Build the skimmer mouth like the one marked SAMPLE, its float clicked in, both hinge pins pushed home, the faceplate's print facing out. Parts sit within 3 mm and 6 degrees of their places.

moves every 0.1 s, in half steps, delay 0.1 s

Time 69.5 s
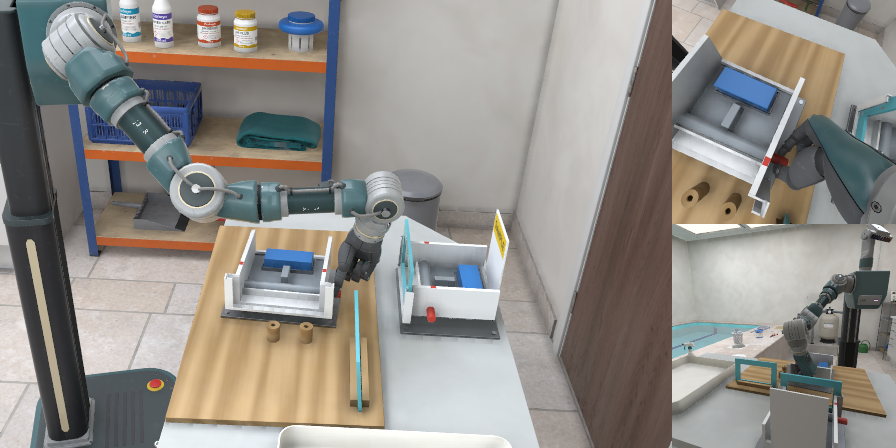C530 R506700535464582456508550586005t513531624i516558626m507545563r490543556l478542551e444648533

R496500501t501498500i500502500
Rt501498500i500502500
Rt501495500i499507500m500500502r500499501l500499501
Rt500495500i499509500r500500503l500500503
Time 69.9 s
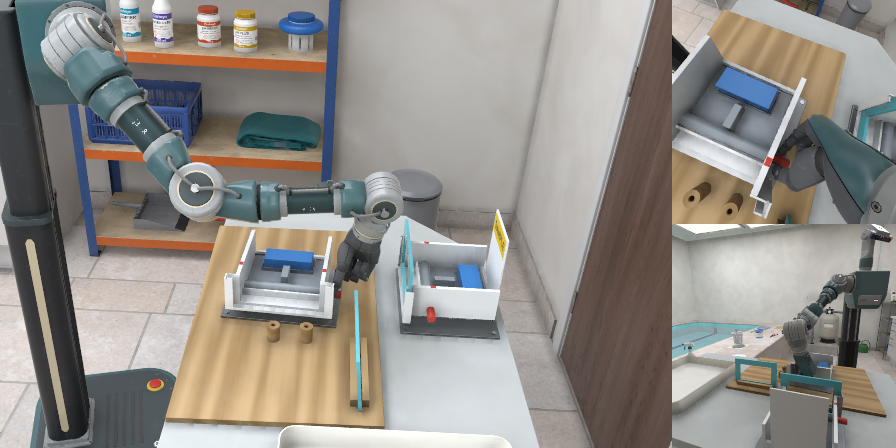C530 R505700535464582456508550586009t514529624i516560626m507545563r490543556l478542551e444648533

Rt500497500m500499507r500499504l500499504
Rt501499500m500497506r500497505
Rm499499506r500497504l501498504
R498498501m499500505r500498504
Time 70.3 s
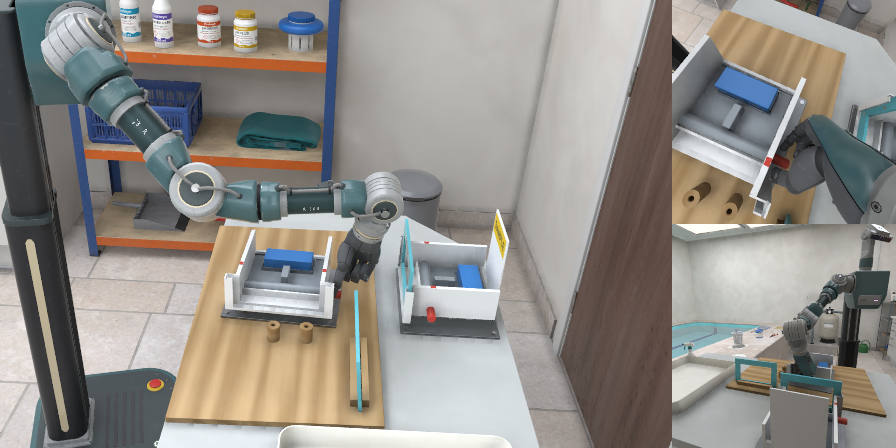C530 R506700535464582456508550586016t515525624i515569626m507543570r490540561l478541555e444648533

R499498502r500500502l501499503
R499494504r500500502
R498490506
R500480506m500500501r500501501l500500501
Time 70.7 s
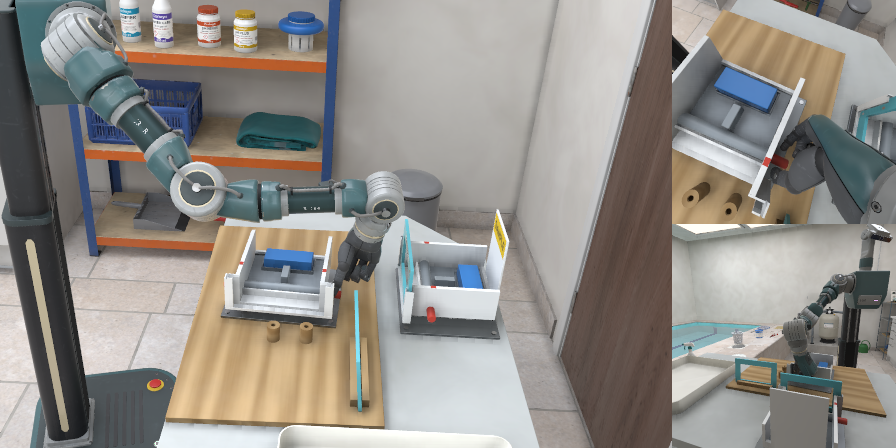C530 R506699535464582456508550586016t515525624i515569626m506543573r490539565l479539559e444648534

R504468507r500501501
R507448506
R507430504e517472492
R506420502498500499500e516460480
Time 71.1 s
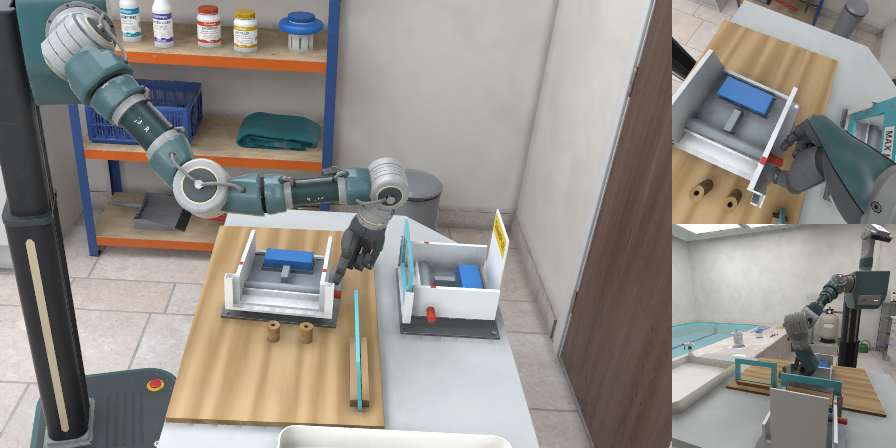C530 R507692536464582456508550586016t515525624i515569626m506543574r490540566l478539559e446646534

R502422501e514454473
R499438502e511458474
R498458501e507468481
R498478501
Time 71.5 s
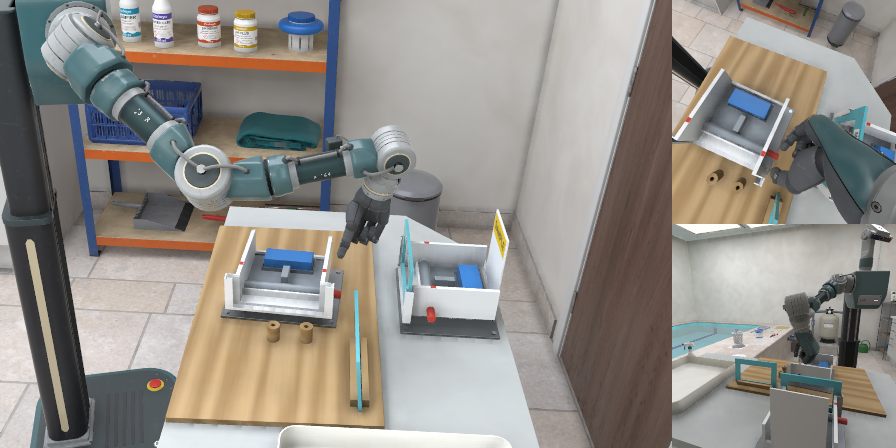C530 R509678536464582455508551586016t515525624i515569626m506543574r490540566l478539559e448638528

hold
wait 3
Rt500499500i500501500m500500501
Rt500492502i501510502m499501512
Rt500478502i503523502m499513534
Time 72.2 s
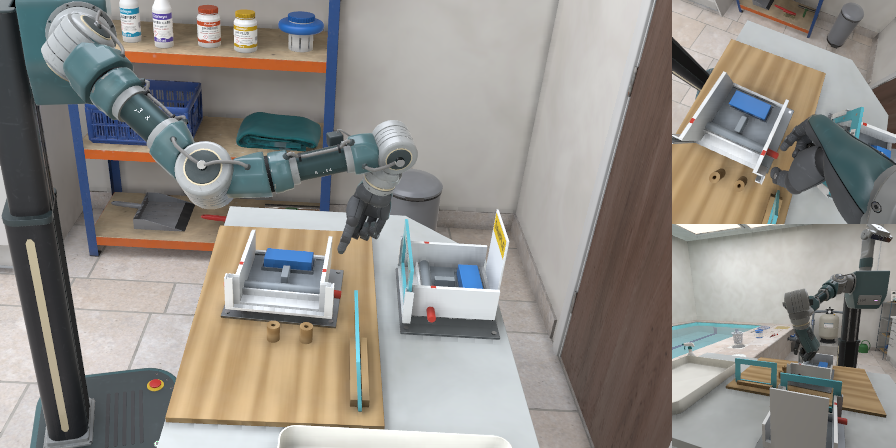C530 R509676536464582455508551586016t515525624i515569626m506543574r490540566l478539559e448636527

Rt500469500i506530499m498544547
Rt500472497i505524496m501558536
Ri506513497m501543515
Rm502525501
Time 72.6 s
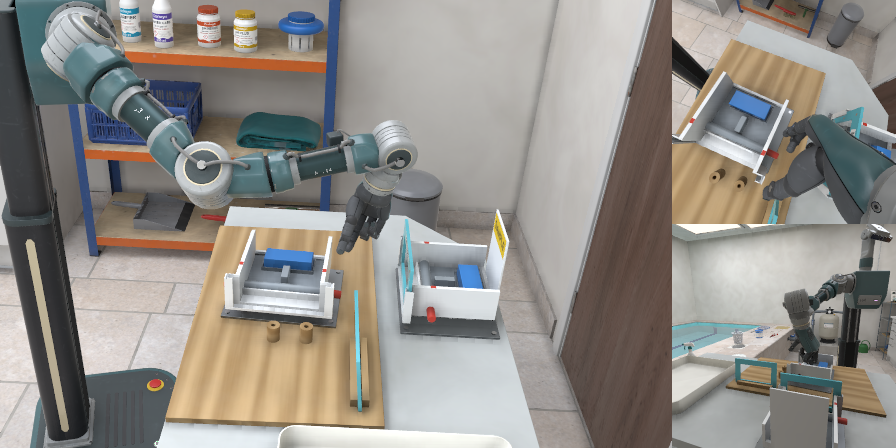C530 R509676536464582455508551586081t515495625i520600626m505582624r490540566l478539559e448636527

Ri502504499
hold
hold
R498496493502506494500e494492486
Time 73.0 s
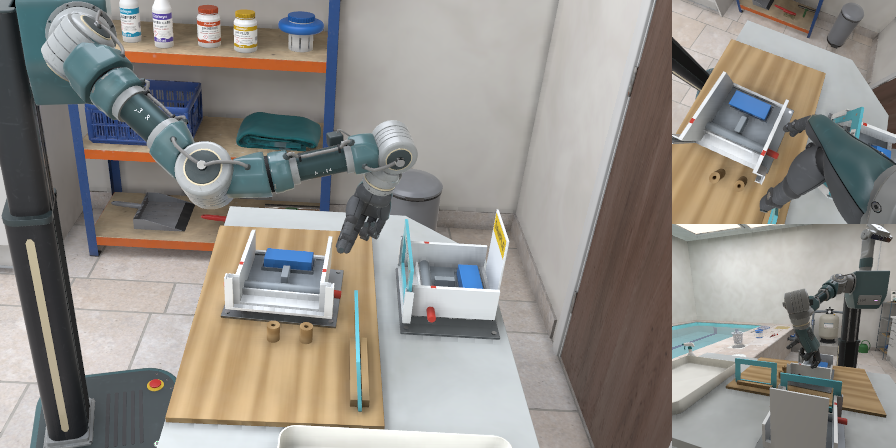C530 R509676536464582455508551586096t515488623i524606624m507606625r490540566l478539559e448636527

R499496483503514488500t500507501i500495501m500497500e481488465
R498496464507526477500t500513501i500489501m500491500e461484439
R500496450509538467500t500515501i500486501m500488500e442488427
R501492436508548458500t500513500i500488500m500488500
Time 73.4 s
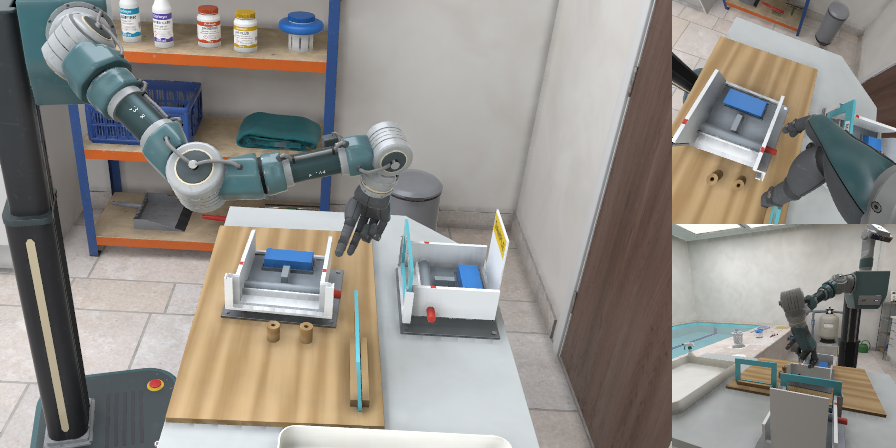C530 R509676533466586460520547586091t515495624i524600625m507603625r490540566l478539560e444635520

R501492430505554454500t500513500i500489500m500488500e410506429
R502492428500556450500t500513500i500489500m500488500e404506435
R501494430493558450500t500514500i500489500m500488500
R503494430487558451500t500512500i500488500m500488500
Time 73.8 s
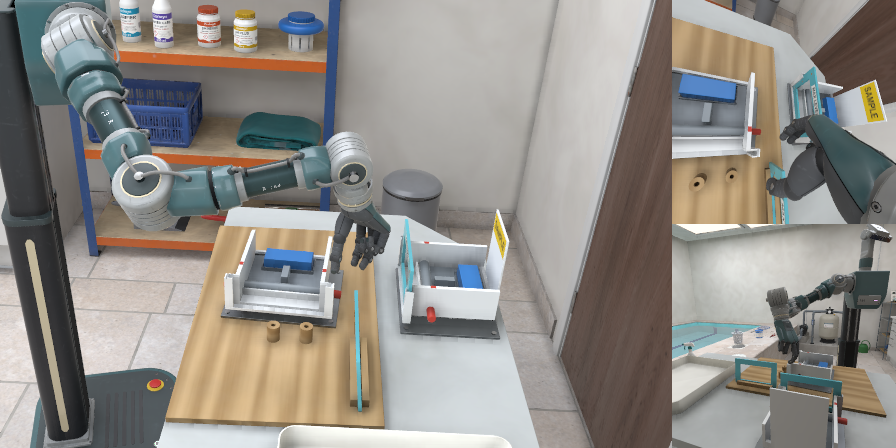C530 R511675519484595473563531571058t515512624i524584626m507587625r490540566l478539560e426635505

R503496432482556453500t500509500i500488500m500488500
R504496435477556456500t500503500i500494500m500488500e438510483
R505500437472556461500t500502500i500495500m500495500e456530500
R506504441471552465500t500503500m500496500
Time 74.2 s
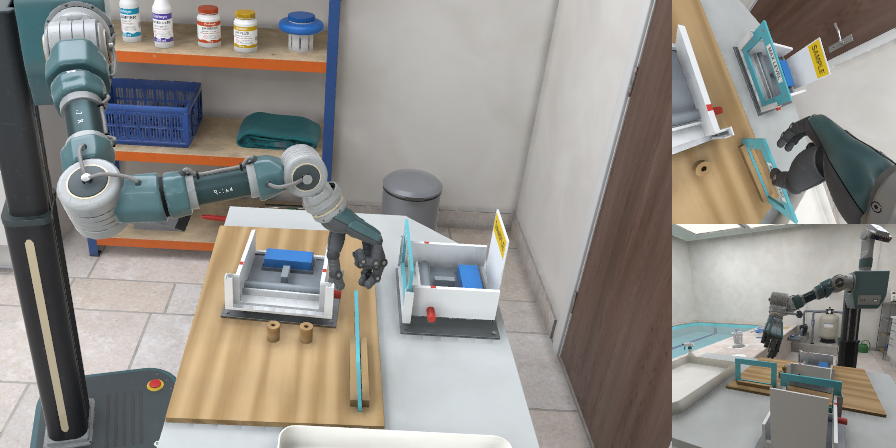C530 R513674502505592462594508532031t515524624i524570626m506569625r490540566l478539560e408635497

R506510450471546471500t500503499i500497499m500499499
R503516461476536481500t500501500i500499500m500499500
R501522475482524489500t500502500i500499500m500499500
R499522489489512495500t500506499i500497499m500497499r500500498l501500499
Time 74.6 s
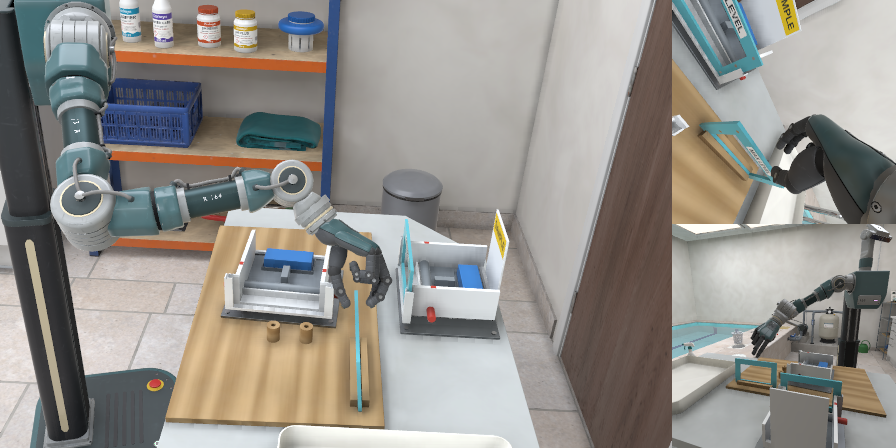C530 R515675492507583445600494505026t515526624i523567625m506568625r490540566l478539560e406642500

R497518497t500500501i500501500m500499500r500500501l501500500
R498510501t500498500i500501500r500500501
R498504501500500500500m500501501r500500501
Rt500499500
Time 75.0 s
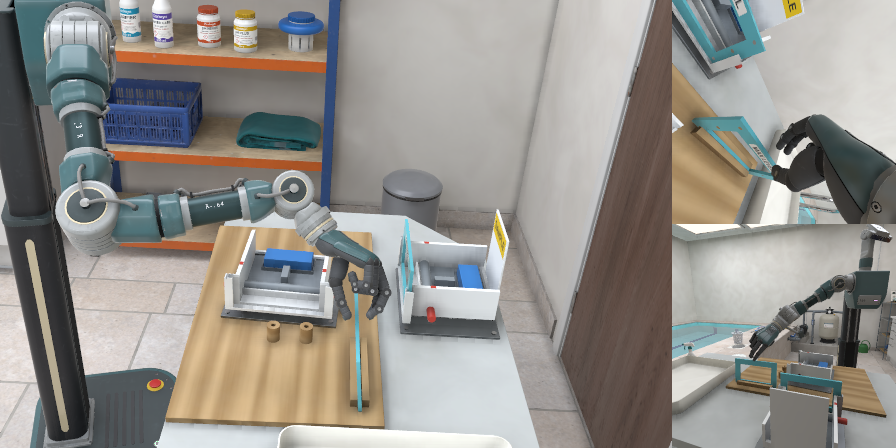C530 R515679490506581441600492500025t515527624i524567625m506567625r490540566l479539559e407645502

Rm500501500
hold
R498504501
R498512501t500503500i500498500m500497500
R498522501t500505499i500499500m500498500
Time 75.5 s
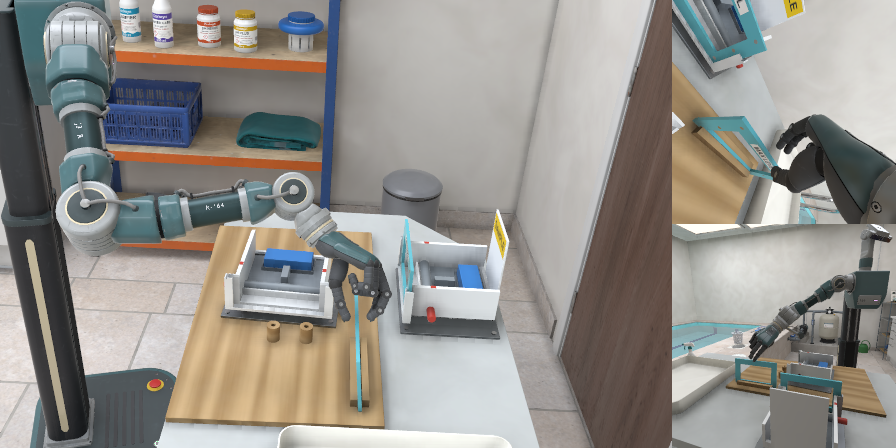C530 R515680490506581441600492500026t515526624i524567625m507567625r490540566l479539559e406645503

R495528503t501516495i499493498m499493497r500500498l500500498
R495526503501500498500t500504500i500496500m500496500r500500499l500500501
R498516501m500497501r500500501l500500501
R498506501t500496502i501499501m500498501r500500501l500500501
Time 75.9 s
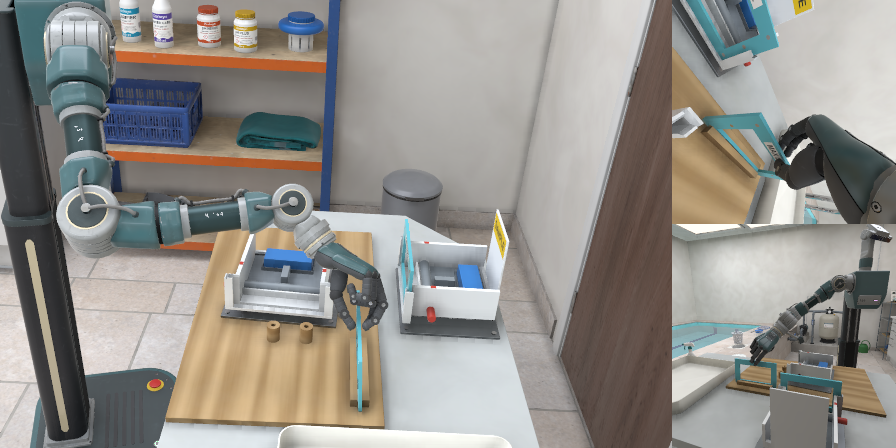C530 R515685490507581442600491500011t515536623i523562625m506562624r490540565l479539559e406648504

Rt500501501i500497500m500496500
Rt500503500i500496500m500495500
Rt500504500i500496500
Rt500504500i500496500m500496500
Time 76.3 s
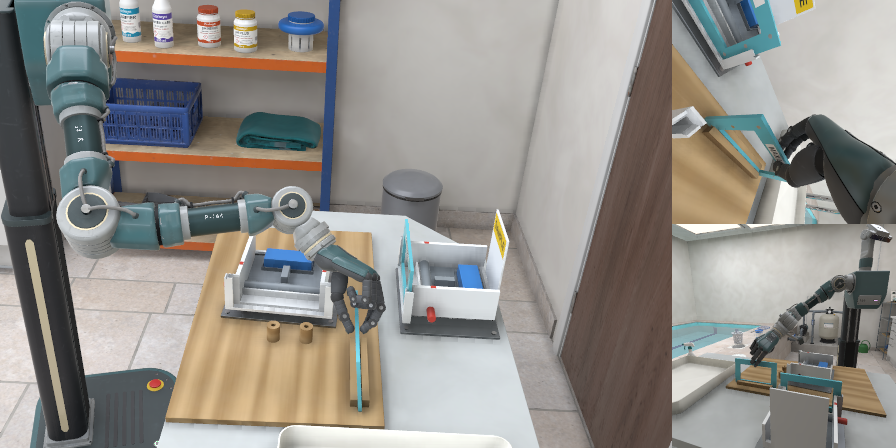C530 R515686490507581442600491500007t515535624i524559625m506557625r490540566l479539560e406648504

Rt500504500i500496500m500495500
Rt500499500i500496500m500499500
R498492501t501507498i499497499m500496498
R498486501t503525489i497490495m499489493r500500498l500500498
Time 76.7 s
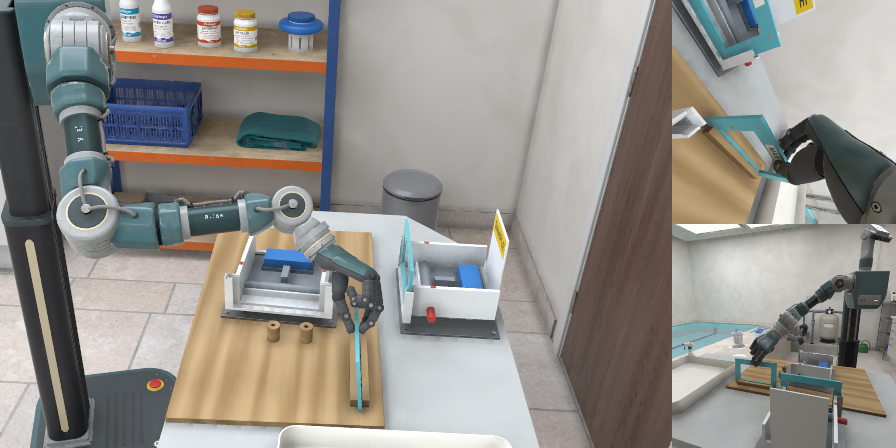C530 R515686490507581442600491500004t515536625i524555626m506555626r490540566l479539560e406648504

R498470501t505540478i496482491m498481489r500500497l501500497
R496458501t506542474i496479489m498479487r500500497
R496458501r500500497l501501497
R498468501r500500497
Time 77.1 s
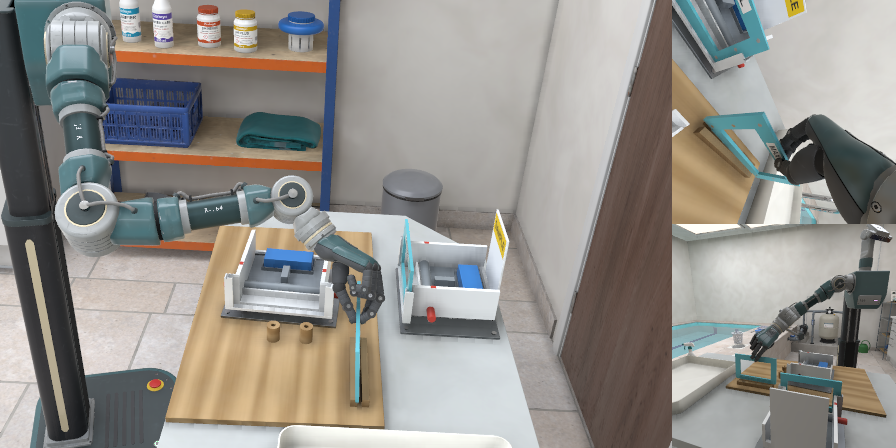C530 R515680490507581442600491500000t515540623i523555625m507554625r490540563l479539557e406646503

R498482501m498479487r500500497l500500498
Rr500500497l500500498
hold
Rr500501497l500501498
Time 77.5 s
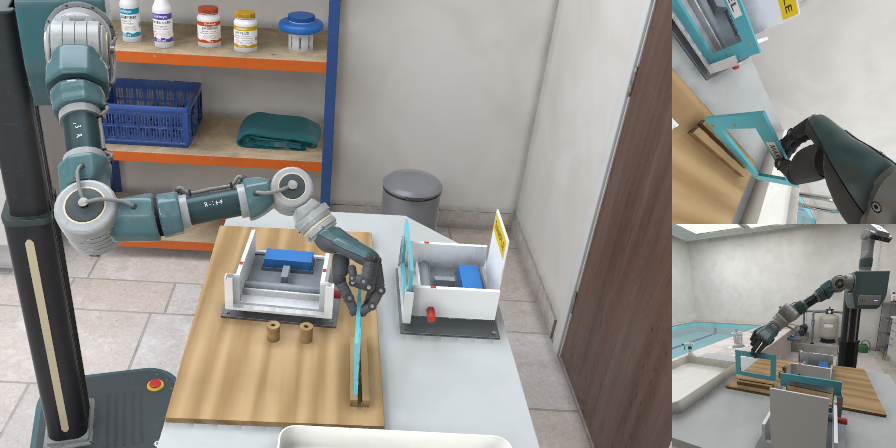C530 R515677490507581442600491500000t515540623i523555625m506554625r490540559l479540554e406644502

R498496501
R495488505500496500500
R489474509500490500500t506540475r500501499l500501498
R479454515500482500500
R471438521500472500500
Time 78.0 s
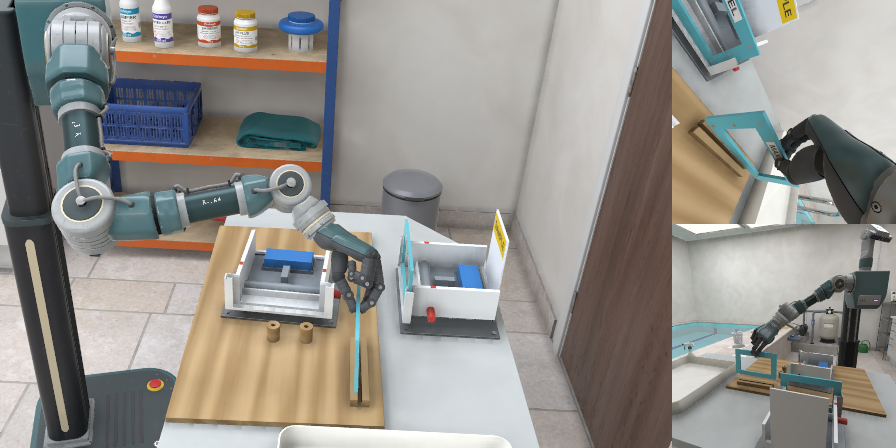C530 R514675491509581442600491503000t515540623i523555625m506554625r490541557l478541552e405643501

R463430529499462502500r499501499
R457436536499456502500
R454454539499450502500
R453472541499446502500
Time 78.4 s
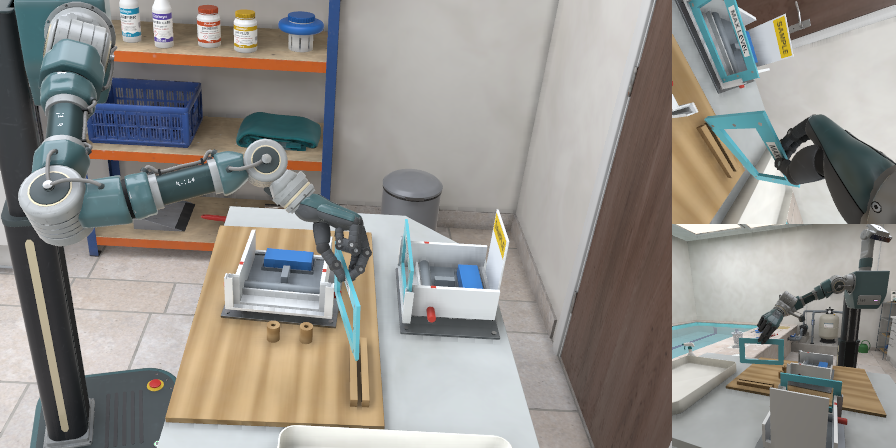C530 R507661498525581447594492532000t515540623i523555625m506554625r490542556l478542551e392634494

R451484540499446502500
R449490540499444502500
R449494540499444502500
R451494540499444502500
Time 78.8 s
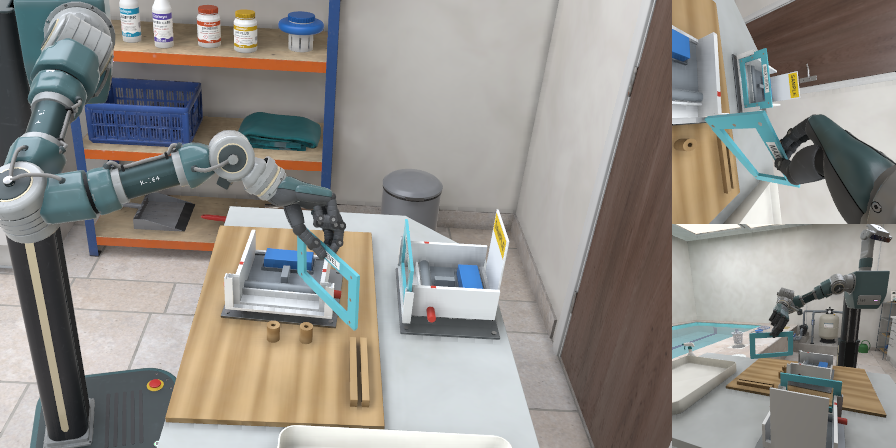C530 R498657506543581460575494566000t515540623i523555625m506554625r490542556l478542551e381633493

R453494543499444502500
R453494541499444502500
R453494541499442502500
R453496541499444502500
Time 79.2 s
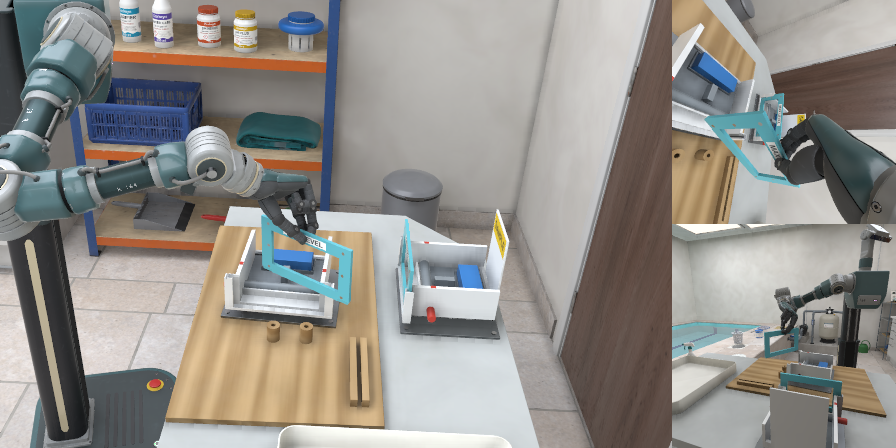C530 R490656514553581476548495588000t515540623i523555625m506554625r490542556l478542551e376633494

R458502538499448502500
R464506531499456502500
R475516524499466502500
R483520516501478502500
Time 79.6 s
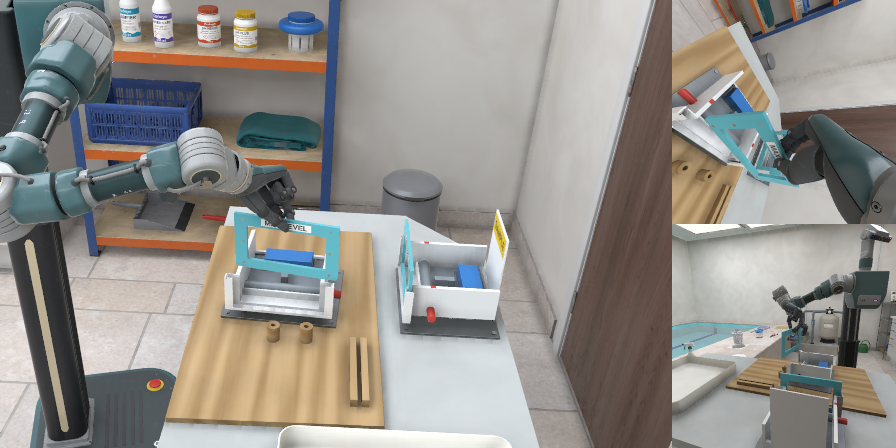C530 R481656523558581498510496599000t515540623i523555625m506554625r490542556l478542551e375635495

R491520510t505539476r500501500
R495516505499496502500
hold
R499502502500500500500
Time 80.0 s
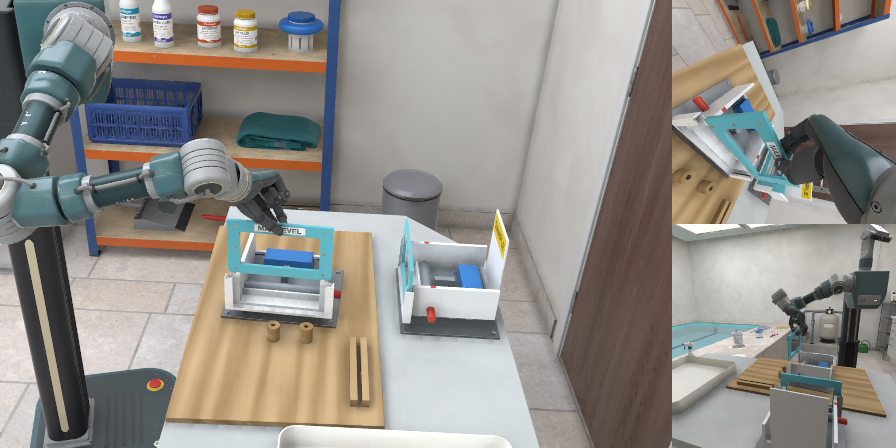C530 R479660524557582502503495600000t515540623i523555625m506554625r490543556l478542551e375636495

R499500502
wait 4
R499500502
hold
hold
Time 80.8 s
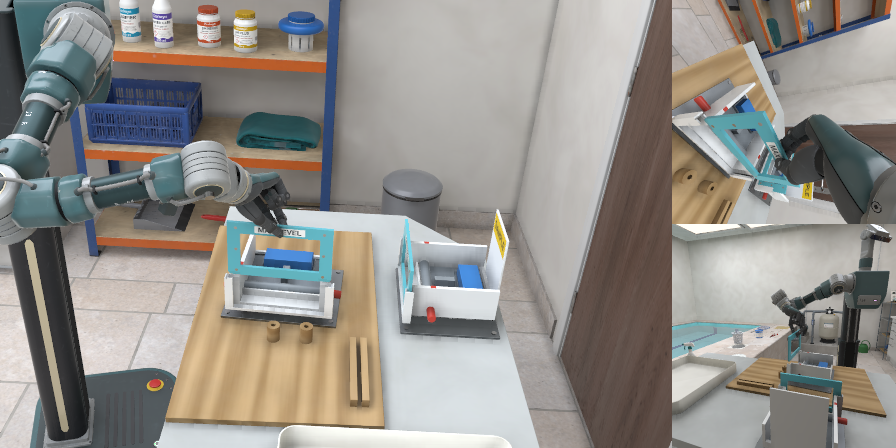C530 R479661524557582502503495600000t515540623i523555625m506554625r490543556l478542551e375636495

R499498502
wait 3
R497502503e499494498
R497508503
R498514501
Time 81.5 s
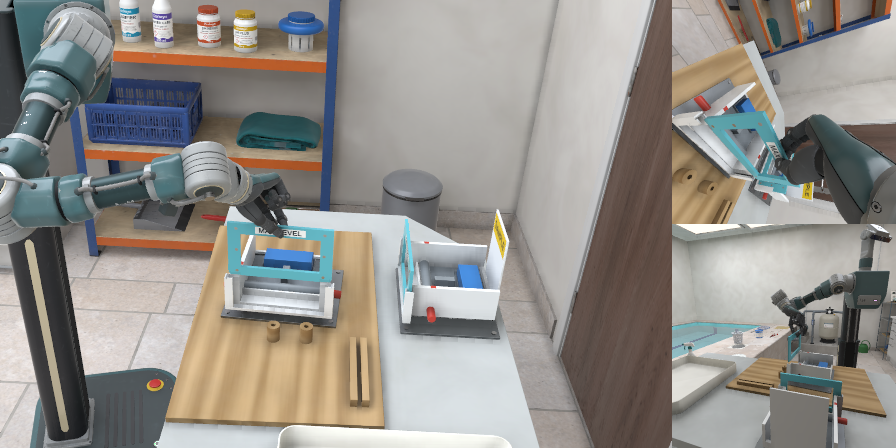C530 R479661524557582502503495600000t515540623i523555625m506554625r490543556l478542551e375636495

R499516502
R499516502
R499512502
R498508501
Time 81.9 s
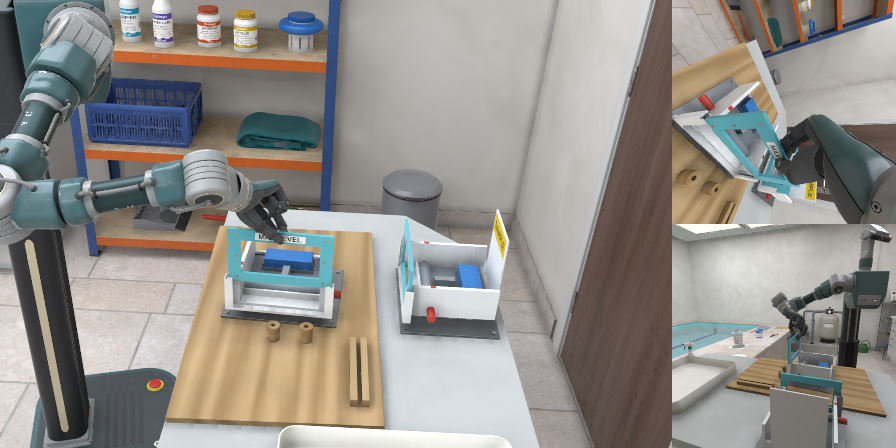C530 R479665524557582502503495600000t515540623i523555625m506554625r490543556l478542551e374636495

hold
hold
hold
R499510502
R499524504
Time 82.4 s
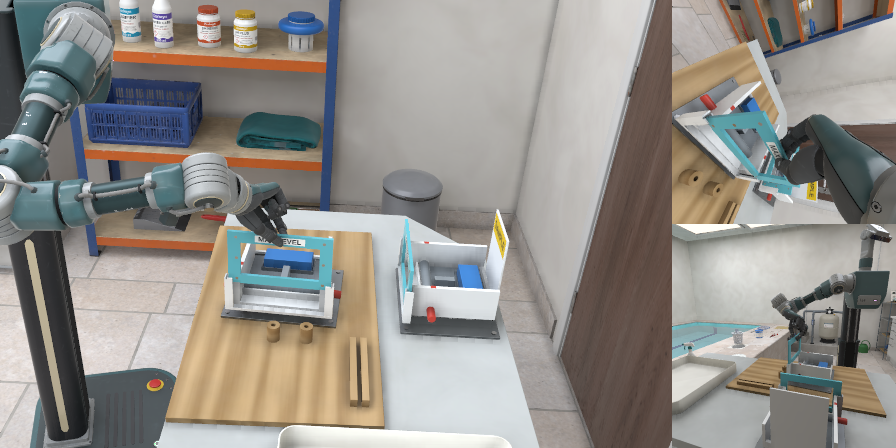C530 R479665524557582502503495600000t515540623i523555625m506554625r490543556l478542551e374637495

R499542504
R499552502
R499548502
R499538502e499508504
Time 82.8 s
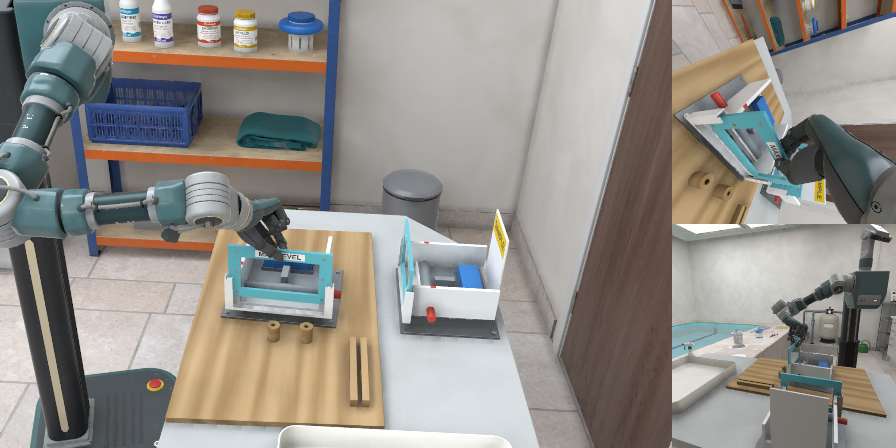C530 R479675524557582502503495600000t515540623i523555625m506554625r490543556l478542551e374639497

R499526502e499502502
R498516501
R499506502t504539476m498478486
hold
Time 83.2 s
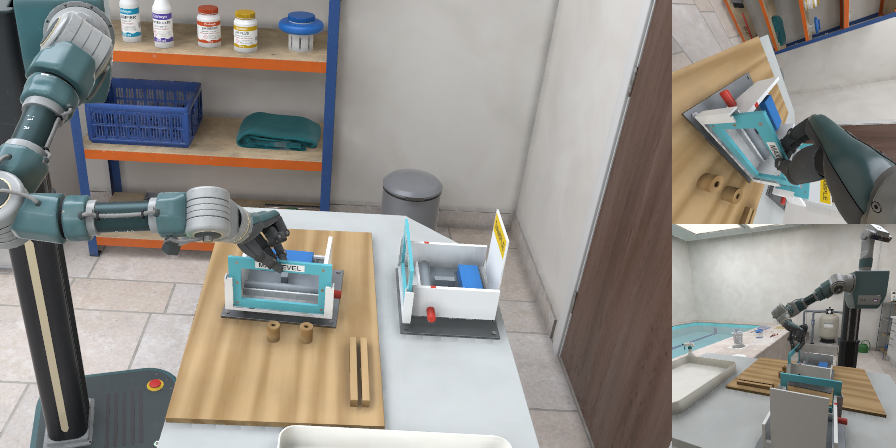C530 R479679524557582502503495600000t515540623i522555625m506554625r490543556l478542551e373640498

hold
R499502502t502521491i499489495m499488494
R499500502t501500500i500499500m500499500
Rt500499500i500501500m500501500
R499500502t500499500i499502500m500502500
R499496502t500499499m500502499
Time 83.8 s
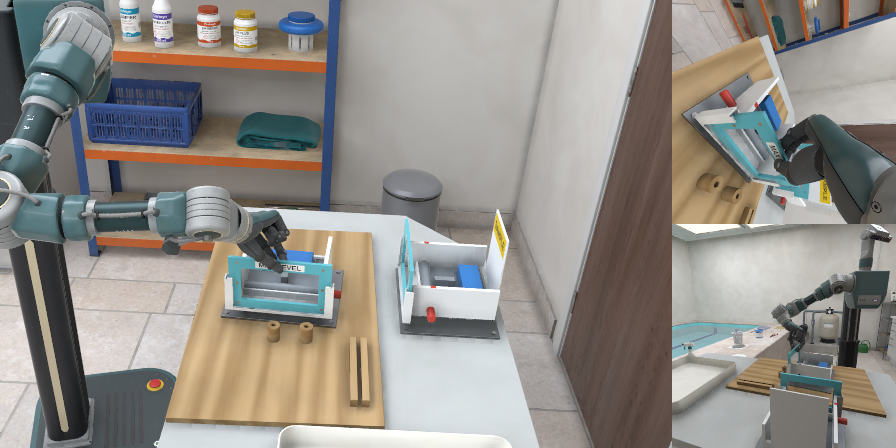C530 R479679524557582502503495600003t515538624i523556625m506556625r490543556l478542551e373640498

R499488502t500500499m500500499
R499474504t500494500i500506500m500505500r500499502l500499501
R495458505t500488501i500512500m500511501r500498504l500499504
R489434509t500484501i501517500m500516500r500499503l501498506
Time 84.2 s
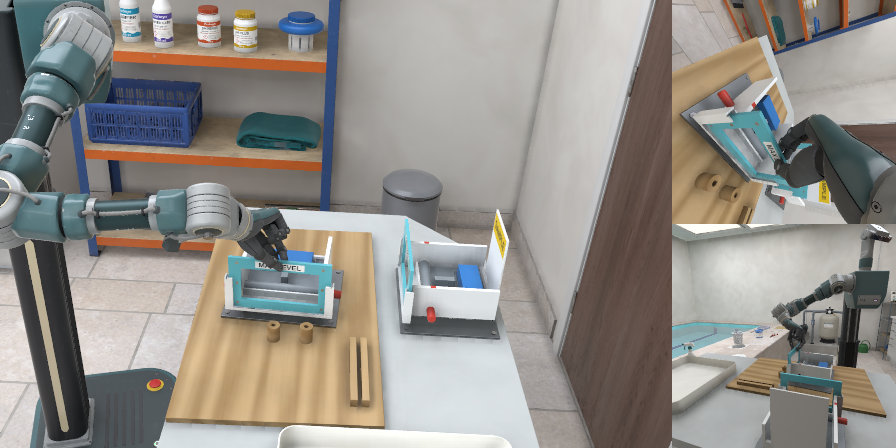C530 R479676524557582502503495600011t515534623i523561625m506560625r490542557l478541551e373639497

R482416512t500483500i501517500m500517500r500499506
R477408516t500488500i501510500l500500502e492480492
R474414518r500499505l500500502e492482492
R479434517r500500502e495488495
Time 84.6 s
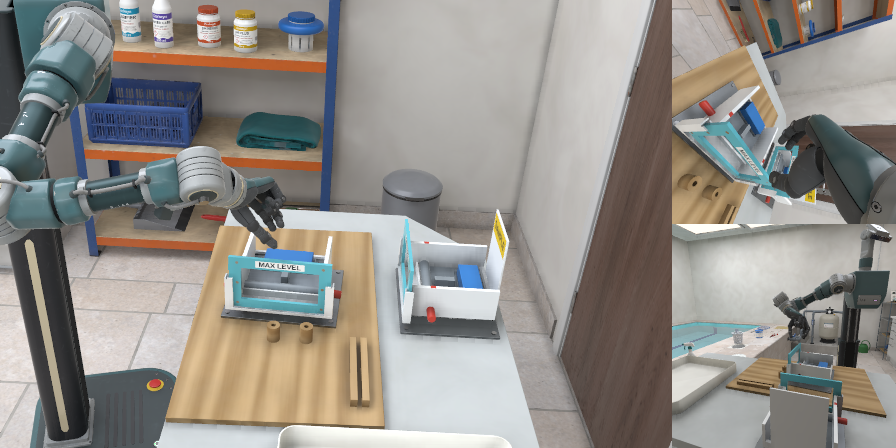C530 R476661526557582502503495600046t515517624i524578625m506577625r490541563l478540557e372636496

R484456512r500500502
R492478506l501500501
Rl501500501
R499500502
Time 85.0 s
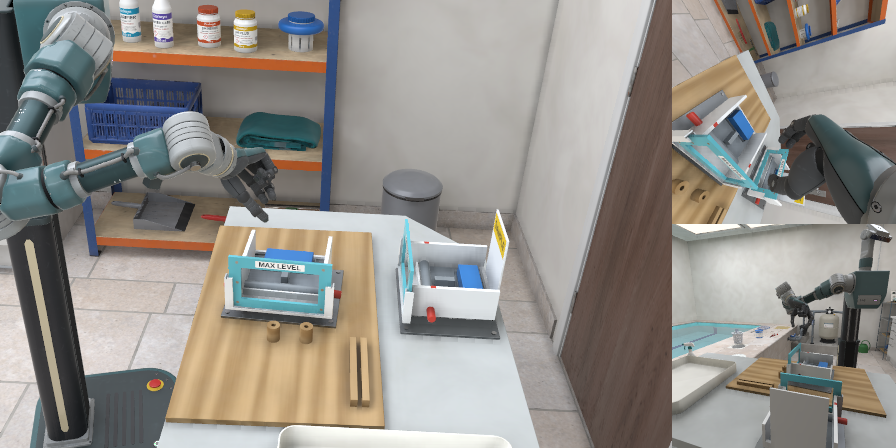C530 R473651528557582502503495600049t515514624i524579625m506579625r490540566l478539558e371635495

Rl500500501
hold
hold
hold
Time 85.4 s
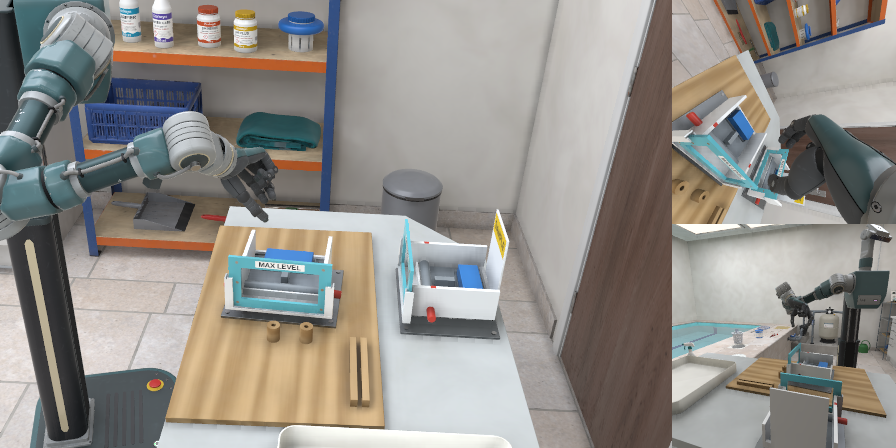C530 R473651528557582502503495600050t515514624i524579625m506579625r490540566l479539559e371635495

hold
hold
hold
hold
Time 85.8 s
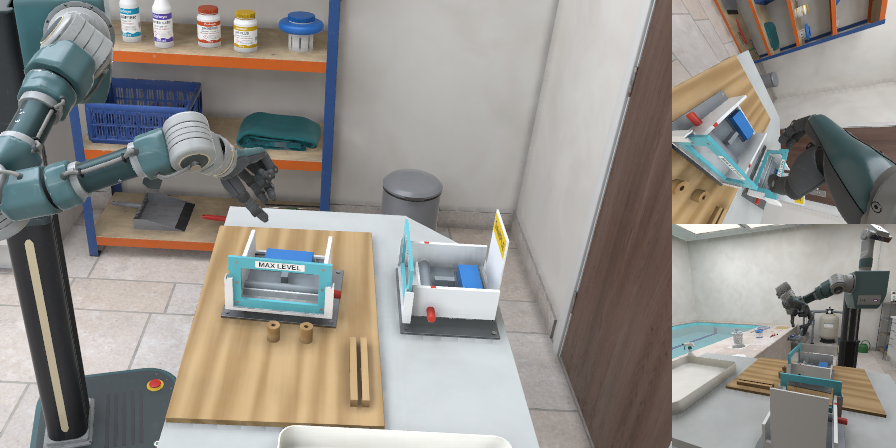C530 R473651528557582502503495600050t515514624i524579625m506579625r490540566l479539559e371635495

done
